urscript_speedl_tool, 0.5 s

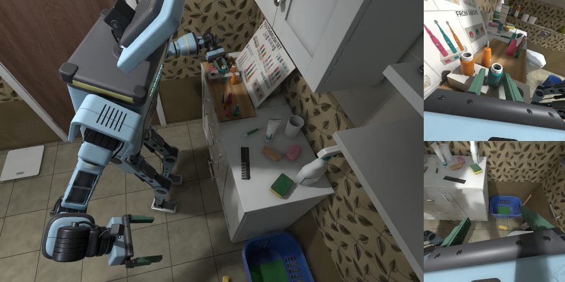R -161 720 128, 78 61 16, 35 -21 -91, 110. L 79 908 1103, 43 33 -84, -89 0 -46, 40. Base. Camera 974, 1 84 55, 100 -1 0

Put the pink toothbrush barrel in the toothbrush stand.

speedl(in_tool([0.000, 0.000, 0.000, 0.00, 0.00, 0.00]), a=5) # right
rq_move(0) # right
speedl(in_tool([-0.024, 0.020, -0.110, -0.26, -0.50, 0.13]), a=5) # left
rq_move(58) # left
set_base([0.000, 0.000, 0.000])
